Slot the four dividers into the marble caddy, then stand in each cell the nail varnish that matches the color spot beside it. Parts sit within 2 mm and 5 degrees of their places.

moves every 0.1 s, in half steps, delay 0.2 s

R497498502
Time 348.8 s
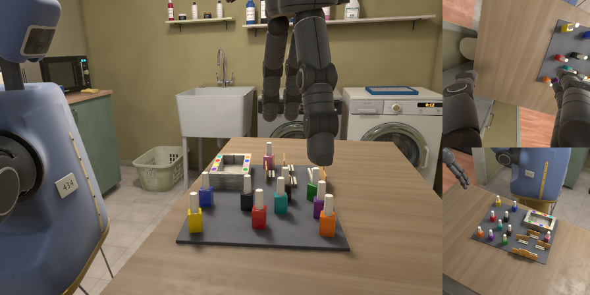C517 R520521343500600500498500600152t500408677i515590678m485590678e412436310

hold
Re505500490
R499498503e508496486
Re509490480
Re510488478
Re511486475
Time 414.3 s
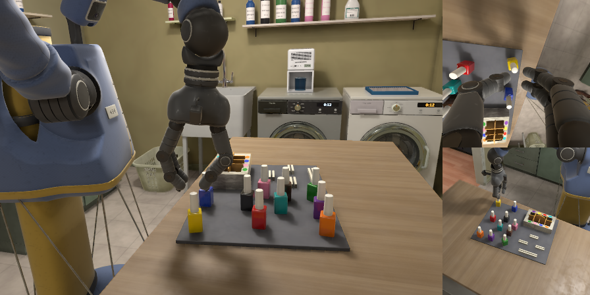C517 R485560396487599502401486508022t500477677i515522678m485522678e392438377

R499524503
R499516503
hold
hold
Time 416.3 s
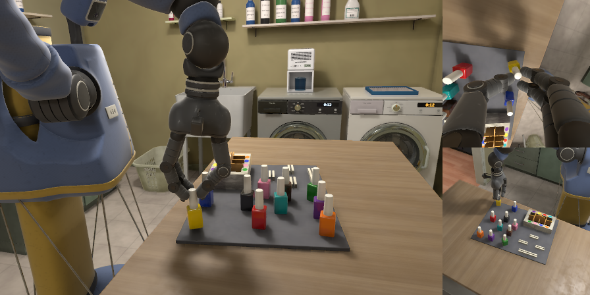C517 R485562397487599501401487507006t500486676i515516678m485512676e393439376

R509418565500464500500
R512428586500454500500
R515442598500448500500
R517458602500444500500e535472535
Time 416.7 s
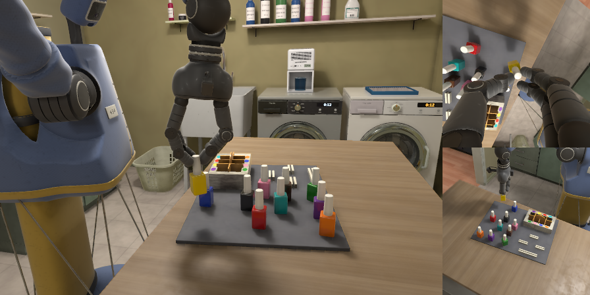C517 R487546409487599497402487483006t500486676i515516678m485512676e394428387

R517468606500440500500e542488519
R518478611503438501500e545492517
R517486613503436501500e556502511
R516492612503438501500e558500514
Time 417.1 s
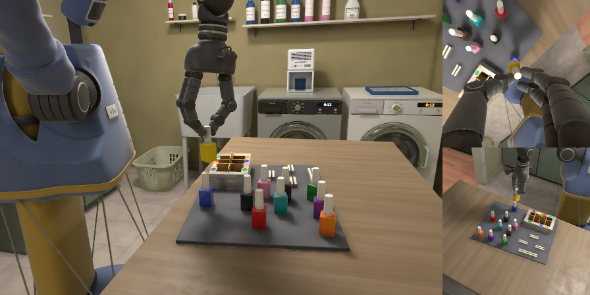C517 R491539431489599491418486444006t500486676i515516678m485512676e402421395

R517502609503440501500e565506510
R515512598503446501500i500494498e568514504
R512524577503458501500e562520495
R507536550503472498500e557536478
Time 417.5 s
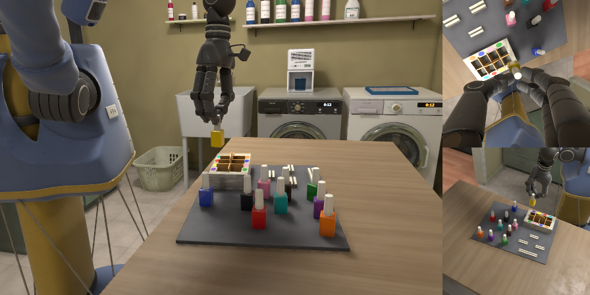C517 R496540453493599487449485415006t500486676i515516678m485512676e416421400

R503546524503486498500e548546464
R499546505e534542468
R497532502e521526480
R498516504
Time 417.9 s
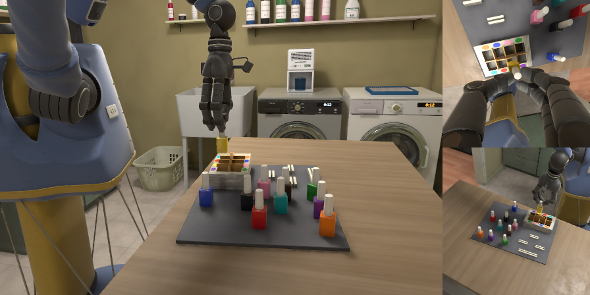C517 R497549459495599488461487409006t500486676i515516678m485512676e426427396

hold
hold
hold
R502498499
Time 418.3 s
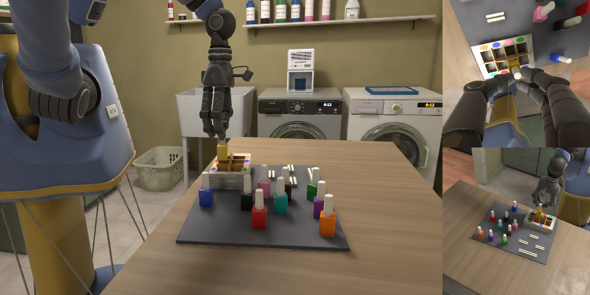C517 R497552459495599488461487409006t500486676i515516678m485512676e428428395

R506500499
R504504500499500498500
R501506502
R498508501
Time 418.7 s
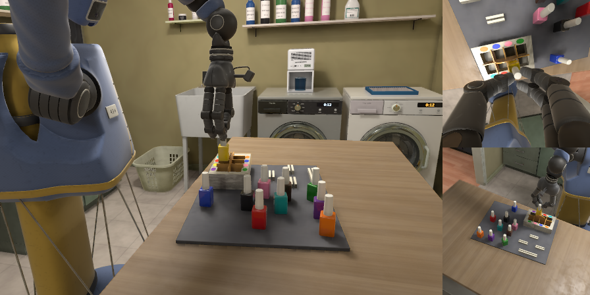C517 R498552459495599488461487409006t500486676i515516678m485512676e429429395

R498506501
R497504502
R498498504
hold
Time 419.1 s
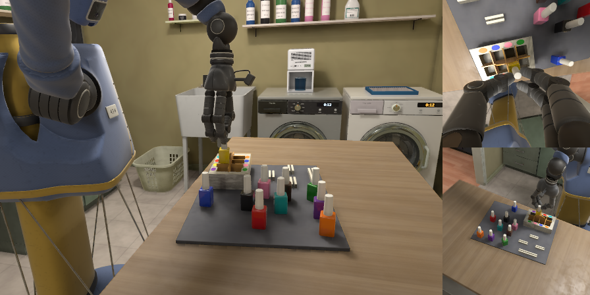C517 R498554458495599488461487409006t500486676i515516678m485512676e429429395

hold
hold
R498504501500502500500
R498512504
